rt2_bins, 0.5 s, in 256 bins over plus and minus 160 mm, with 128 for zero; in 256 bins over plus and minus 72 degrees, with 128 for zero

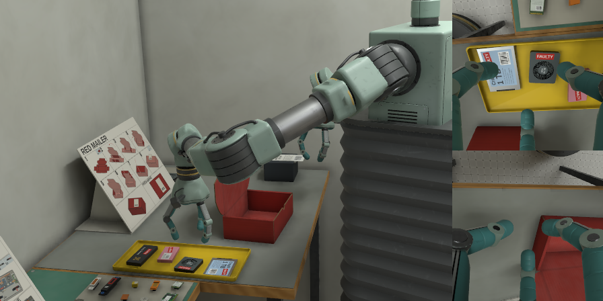R 432 -198 951, -1 24 -97, 6 97 24, 38, tips 0 -27 146, 23 13 147, -23 14 146. L 465 377 899, -1 -1 -100, 67 74 -1, 73, tips 0 45 147, 38 -22 147, -39 -23 147. Base. Camera -481 1435 1520, 59 -76 -28, -80 -60 -5

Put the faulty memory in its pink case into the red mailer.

0 128 128 128 128 128 128 187 128 128 128 128 128 128 128 128 128 128 128 128 128 128 128 123 128 128 128 128 128 128 128 128 128 159 163 117
